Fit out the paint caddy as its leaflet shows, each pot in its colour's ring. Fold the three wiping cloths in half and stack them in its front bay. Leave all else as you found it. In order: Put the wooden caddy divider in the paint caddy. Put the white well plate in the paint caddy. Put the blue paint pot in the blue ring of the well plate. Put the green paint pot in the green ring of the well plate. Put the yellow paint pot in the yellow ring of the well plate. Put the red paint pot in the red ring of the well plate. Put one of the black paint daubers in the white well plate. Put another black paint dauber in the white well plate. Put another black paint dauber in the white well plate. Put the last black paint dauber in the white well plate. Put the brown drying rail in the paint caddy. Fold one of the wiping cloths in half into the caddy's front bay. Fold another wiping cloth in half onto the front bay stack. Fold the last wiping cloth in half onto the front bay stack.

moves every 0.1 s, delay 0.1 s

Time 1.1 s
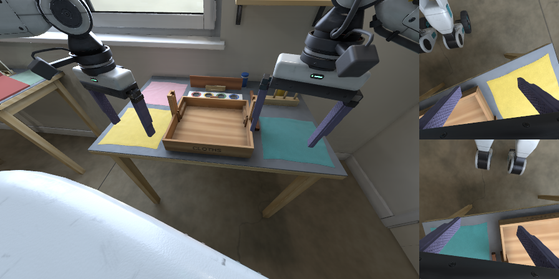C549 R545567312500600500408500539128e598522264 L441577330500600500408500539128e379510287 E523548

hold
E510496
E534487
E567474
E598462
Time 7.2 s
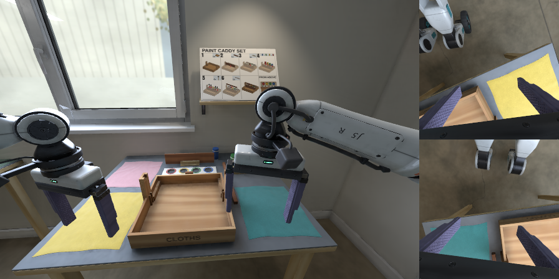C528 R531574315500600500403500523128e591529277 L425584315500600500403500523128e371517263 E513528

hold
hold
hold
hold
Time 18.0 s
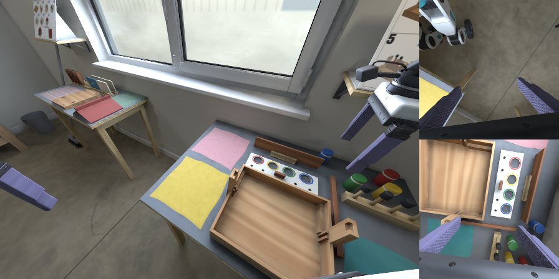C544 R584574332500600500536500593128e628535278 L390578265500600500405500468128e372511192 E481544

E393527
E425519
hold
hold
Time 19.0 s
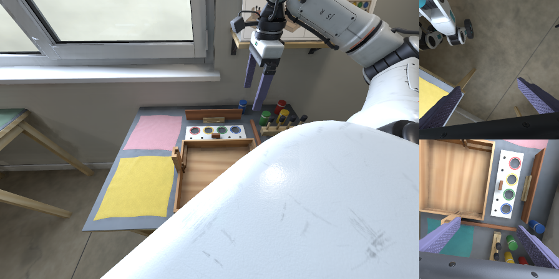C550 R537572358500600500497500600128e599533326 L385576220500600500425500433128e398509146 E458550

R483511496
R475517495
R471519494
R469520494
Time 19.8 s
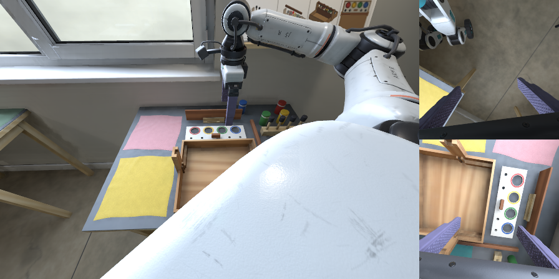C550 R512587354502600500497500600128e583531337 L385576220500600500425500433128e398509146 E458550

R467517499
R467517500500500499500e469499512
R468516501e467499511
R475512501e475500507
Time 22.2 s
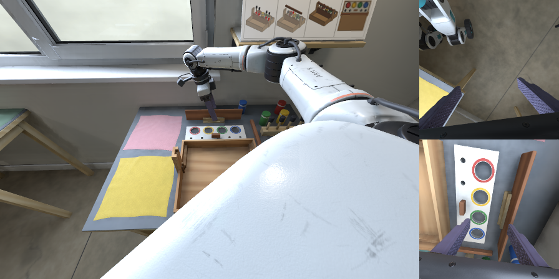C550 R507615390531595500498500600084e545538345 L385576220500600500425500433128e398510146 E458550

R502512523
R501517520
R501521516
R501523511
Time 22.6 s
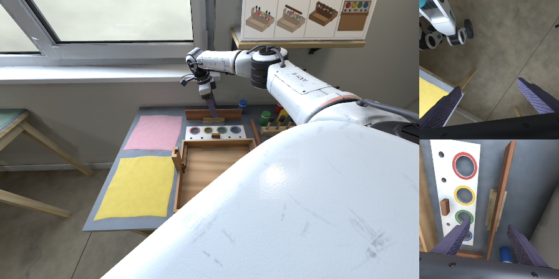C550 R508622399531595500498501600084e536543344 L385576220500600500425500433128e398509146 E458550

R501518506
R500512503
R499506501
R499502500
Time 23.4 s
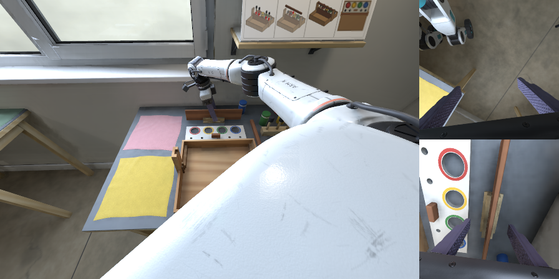C550 R508628401530595501497500600084e533547343 L385576220500600500425500433128e398509146 E458550

R500500500500500500460
R500500499500500500460
R500500500500500500460
R500500500500500500460
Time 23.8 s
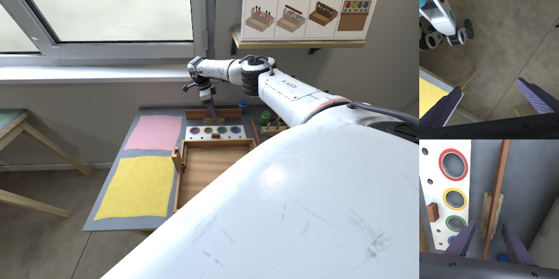C550 R508628401531595501497500600040e533547343 L385576220500600500425500433128e398510146 E458550

R500500500500500500460
hold
hold
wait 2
R500492500
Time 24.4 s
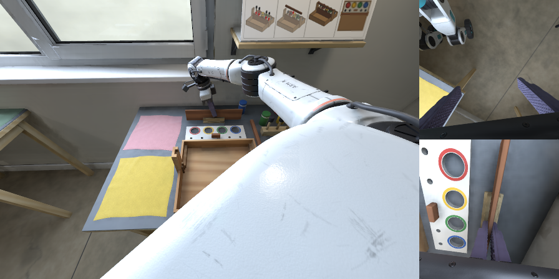C550 R508628401530595501497500600007e533547343 L385576220500600500425500433128e398509146 E458550

R500484499
R500478496
R501477492
R501482483
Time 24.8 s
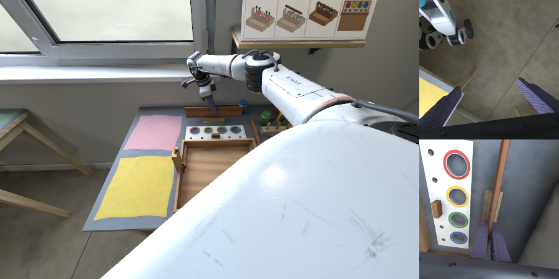C550 R508621400530595501497500600007e538542344 L385576220500600500425500433128e398509146 E458550

R502489474
R503493471
R503494471
R502494471e519492500
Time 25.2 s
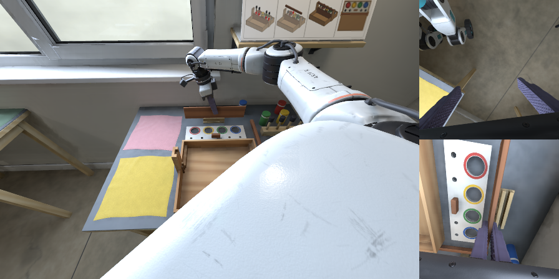C550 R509616389530595502497499600007e550538345 L385576220500600500425500433128e398509146 E458550

R503494471
R503495471
R503496471
R503496471
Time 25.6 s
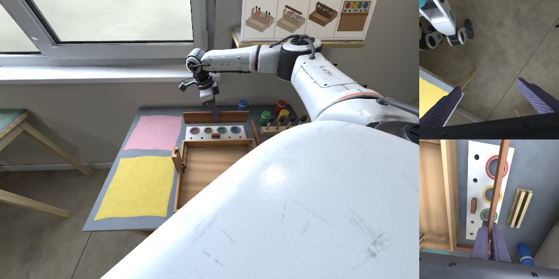C550 R510614376530595501497499600007e558536345 L385576220500600500425500433128e398510146 E458550

R503496470
R503496470
R502497471
R501499471
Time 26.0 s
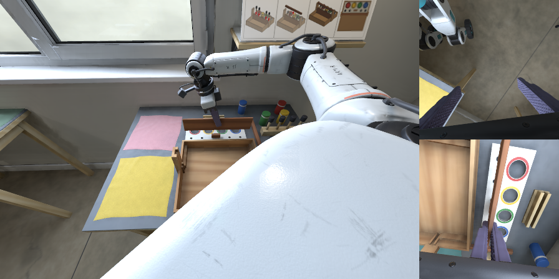C550 R511612363530595502497499600007e563536344 L385576220500600500425500433128e398510146 E458550

R501500470
R502501470
R502500470
R501500471
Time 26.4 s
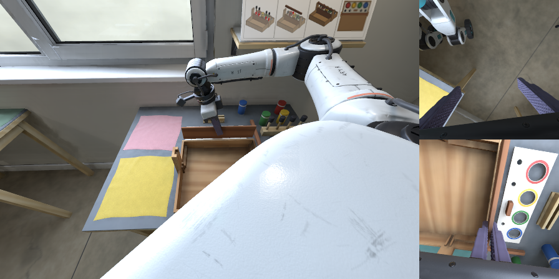C550 R512612349530595501497500600007e565536343 L385576220500600500425500433128e398510146 E458550

R501501471
R501501470
R501500471
R501500478e498498501
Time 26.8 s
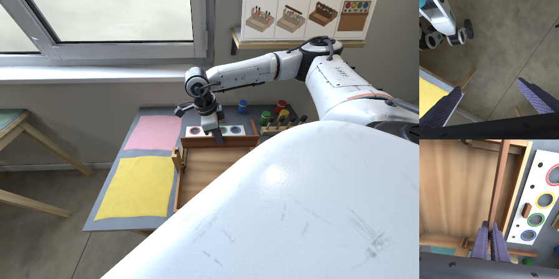C550 R512612336530595501497499600007e565537343 L385576220500600500425500433128e398510146 E458550

R501500486e498497501
R500500493
hold
hold
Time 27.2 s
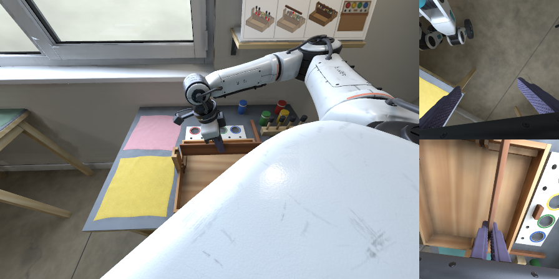C550 R512612331531595501497500600007e565536343 L385576220500600500425500433128e398510146 E458550

hold
R500500499
R500500497
R500500496
R500500495
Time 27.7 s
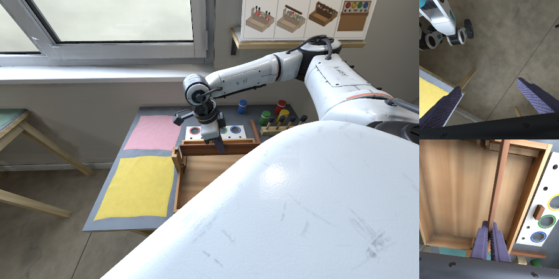C550 R512612330530595501497500600007e564536343 L385576220500600500425500433128e398510146 E458550

R500500494
R500500494
R500501494
R500501494
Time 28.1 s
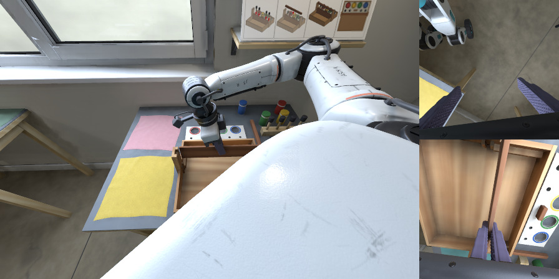C550 R512612327530595501497500600007e564537343 L385576220500600500425500433128e398510146 E458550

R500500494
R500500494
R501500495
R501500495
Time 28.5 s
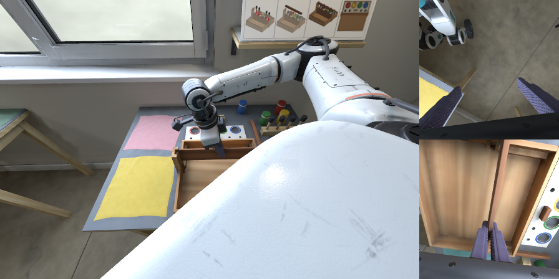C550 R512613325530595501497500600007e563537344 L385576220500600500425500433128e398510146 E458550

R500501495
R500501494
R500502495
R500503496
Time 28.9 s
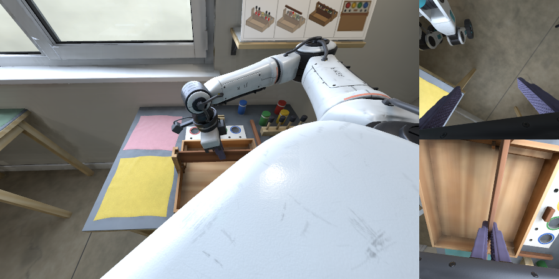C550 R512613322531595501497500600007e563537344 L385576220500600500425500433128e398510146 E458550

R500504497
R500505499
R500506500
R500506500
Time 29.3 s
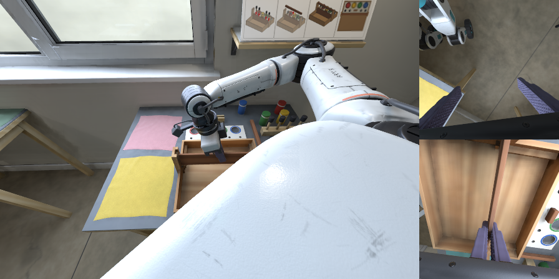C550 R512615322531595501497500600007e562538344 L385576220500600500425500433128e398510146 E458550

R500505500
R500505500
R500505500
R500505500
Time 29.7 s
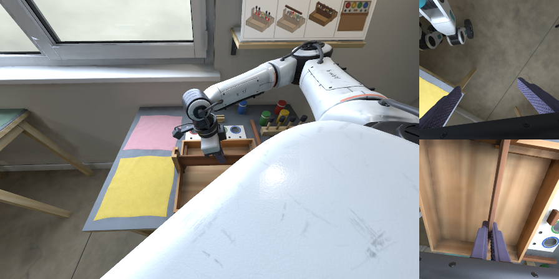C550 R512618321531595501497500600007e562539344 L385576220500600500425500433128e398510146 E458550

R500505500
R500506500
R500506500
R500505500
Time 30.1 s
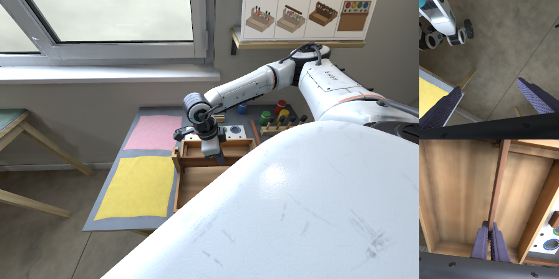C550 R512620322531595501497500600007e562540344 L385576220500600500425500433128e398510146 E458550

R500505500
R500505500
R500505500
R500506500
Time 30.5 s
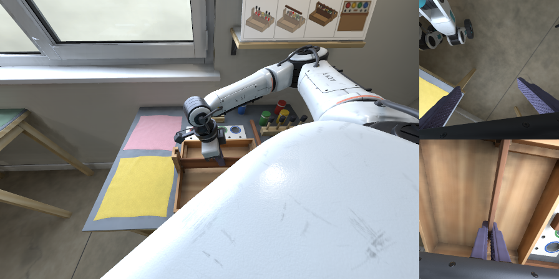C550 R512623322531595501497500600007e561541344 L385576220500600500425500433128e398510146 E458550

R500506500
R499505500
R500505500
R500505500
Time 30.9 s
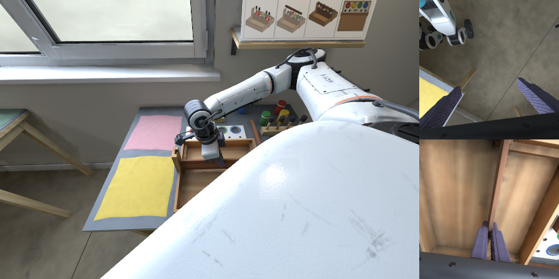C550 R512625321531595501497500600007e561543344 L385576220500600500425500433128e398510146 E458550

R500505500
R500505500
R500505500
R500504500
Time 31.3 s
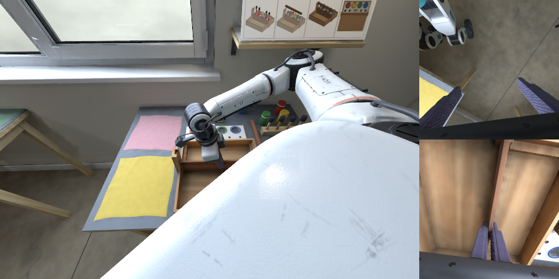C550 R512628322531595501497500600007e561544344 L385576220500600500425500433128e398510146 E458550

R500503500
R500500500
hold
hold
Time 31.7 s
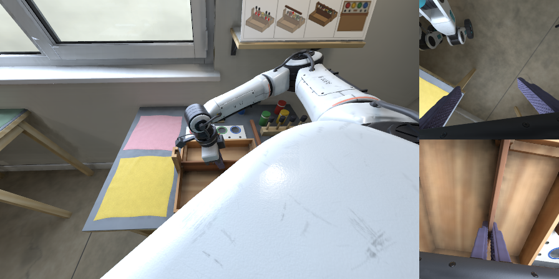C550 R512628322530595501497500600007e561544344 L385576220500600500425500433128e398510146 E458550

hold
hold
hold
R500501500
R500502500
R500503500
R500504500
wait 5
R500502500500500500535
R500501500
hold
hold
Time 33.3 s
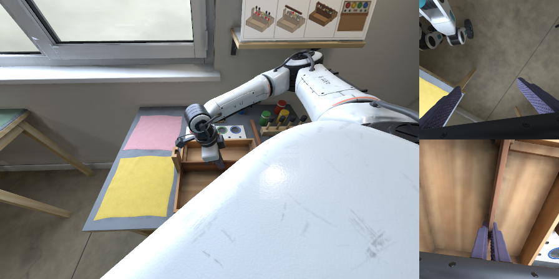C550 R512628322530595501497500600015e561544344 L385576220500600500425500433128e398510146 E458550

hold
hold
hold
R500491500
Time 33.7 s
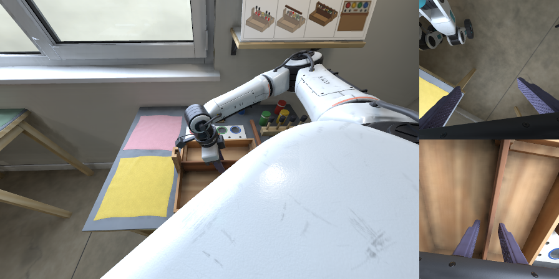C550 R512628322530595501497500600042e561544344 L385576220500600500425500433128e398510146 E458550

R500482500500500501500
R499475500500500503500
R499472502499500503500
R498477512499500504500
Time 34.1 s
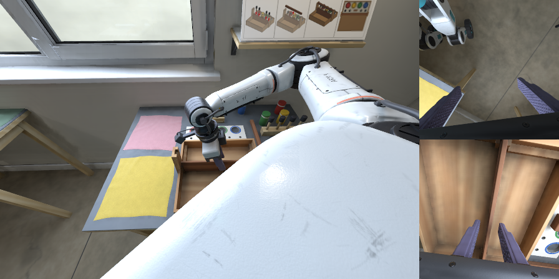C550 R512619322527596501497500600042e565540343 L385576220500600500425500433128e398510146 E458550

R498486523500500506500
R497494529500501506500
R496498532500500506500
R496501533500500506500
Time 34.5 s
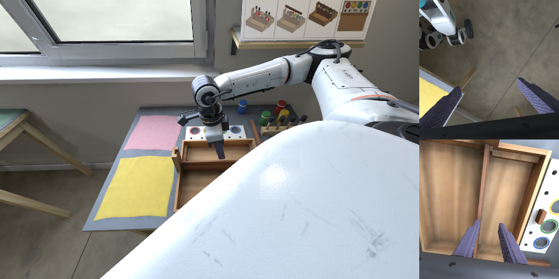C550 R511614332519598500498500600042e573538341 L385576220500600500425500433128e398510146 E458550

R497502533500500506500
R497503532500500506500
R497504532500500506500
R497505532501500505500
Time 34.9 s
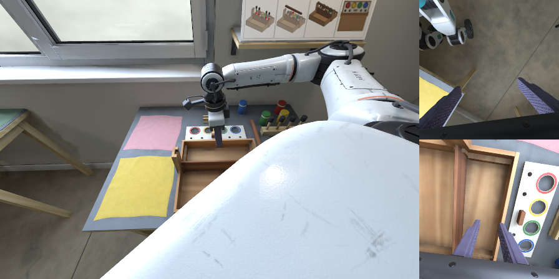C550 R509615346510599499498501600042e577538339 L385576220500600500425500433128e398510146 E458550

R498505532501500504500
R498506532500500504500
R497509530500500504500e498499501
R497517524501500504500
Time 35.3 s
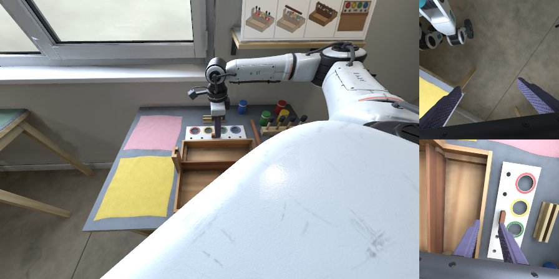C550 R509618361503600499498501600042e577539339 L385576220500600500425500433128e398510146 E458550

R499525516
R500530508501500501500
R500530502
R500524500
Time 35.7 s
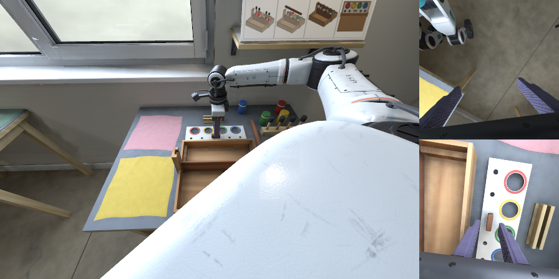C550 R508629367501600499498501600042e575543340 L385576220500600500425500433128e398510146 E458550

R500516500
R500507499
R500502499
R500500500
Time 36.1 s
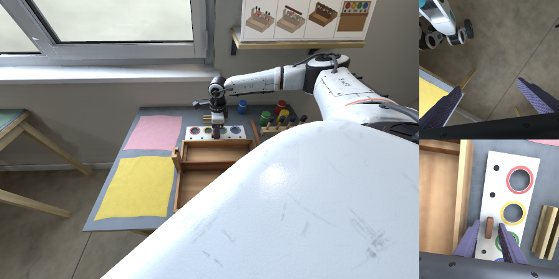C550 R508635367500600500498500600042e574544340 L385576220500600500425500433128e398510146 E458550

hold
R500500500500500500460
R500500500500500500460
R500500500500500500460
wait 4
R500500500500500500460
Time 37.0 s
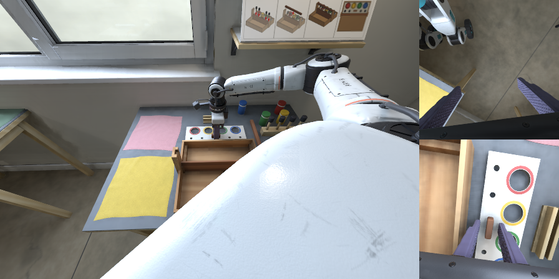C550 R508635367500600500498500600019e574544340 L385576220500600500425500433128e398510146 E458550

hold
hold
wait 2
R500493500
R500486500
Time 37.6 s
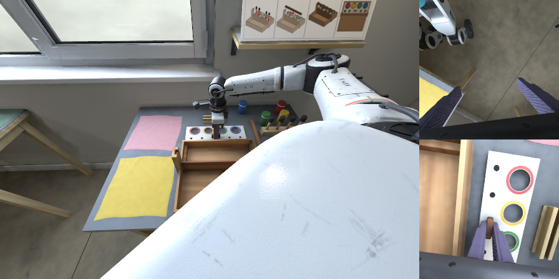C550 R508634367501600500498500600013e574544340 L385576220500600500425500433128e398510146 E458550

R499479500
R500475500
R500474500
R500475500
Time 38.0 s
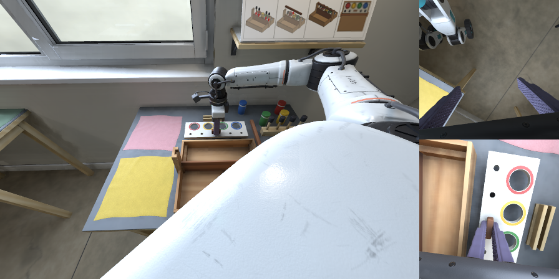C550 R508624367500600500498500600013e576541340 L385576220500600500425500433128e398510146 E458550

R500477495
R501481488
R502489482
R502497477
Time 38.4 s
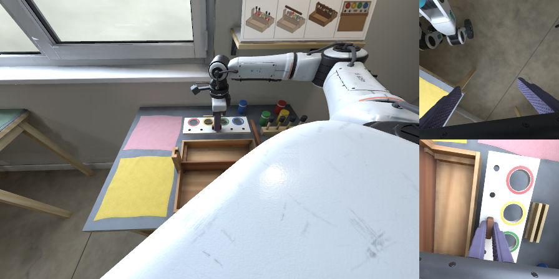C550 R508616362500600500498500600013e579539339 L385576220500600500425500433128e398510146 E458550

R502501475
R502501475
R502501475
R502501475
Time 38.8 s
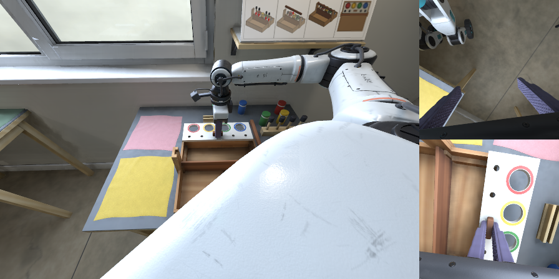C550 R509617351500600500498500600013e582539337 L385576220500600500425500433128e398510146 E458550

R502501474e505498498
R502501474e505498498
R502500475e503497499
R502500476e501498499
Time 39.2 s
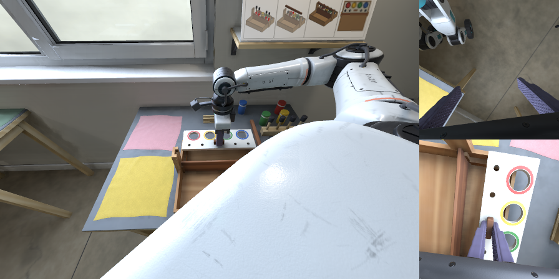C550 R510617339500600500498500600013e584538336 L385576220500600500425500433128e398509146 E458550

R501500482e502501499
R501501488
R500500494
hold
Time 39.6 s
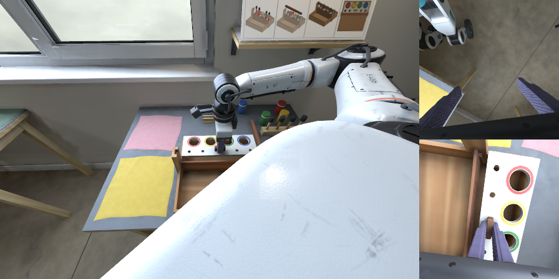C550 R510617333500600500498500600013e585538336 L385576220500600500425500433128e398510146 E458550

hold
hold
R500500499
R500500498
R501500496
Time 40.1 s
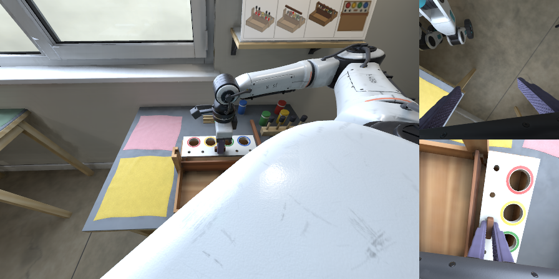C550 R510617333500600500498500600013e584538336 L385576220500600500425500433128e398510146 E458550

R501501495
R500502495
R500502496
R500503497
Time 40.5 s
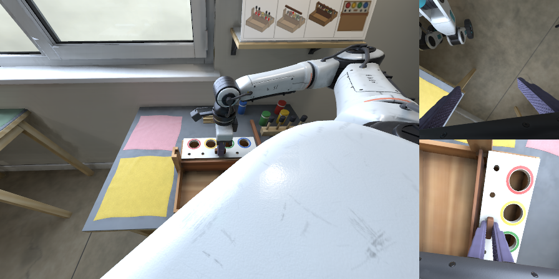C550 R511618331500600500498500600013e584539336 L385576220500600500425500433128e398510146 E458550

R500505499
R500505500
R500505500
R500505500
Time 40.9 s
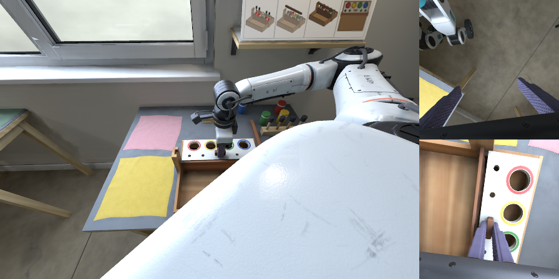C550 R511621330500600500498500600013e584539336 L385576220500600500425500433128e398510146 E458550

R500505500
R500505500
R500505500
R500505500
